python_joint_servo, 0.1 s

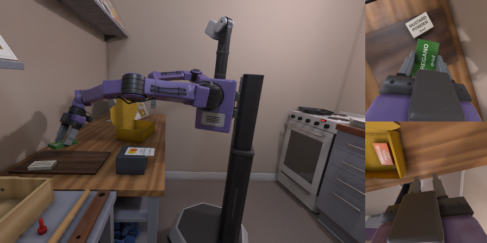R joints 120 43 62 95 -39 -98 58, 529 -207 170, 0 0 -100, 30 -95 0, 34. L joints 98 37 64 60 -73 -99 137, 652 422 80, 8 49 -87, 99 -16 1, 54. Torso joints 681. Base. Camera -33 971 377, 26 -94 -23, -96 -28 7
right.servo_j([2.090, 0.752, 1.079, 1.665, -0.684, -1.710, 1.013])
right.gripper.move(0.034)
left.servo_j([1.707, 0.646, 1.125, 1.042, -1.281, -1.724, 2.383])
left.gripper.move(0.054)
torso.move(0.681)
base.move(0.000, 0.000, 0.000)

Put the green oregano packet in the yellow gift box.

right.servo_j([2.089, 0.751, 1.079, 1.664, -0.684, -1.709, 1.012])
left.servo_j([1.810, 0.822, 1.123, 1.423, -1.362, -1.710, 2.324])
left.gripper.move(0.050)
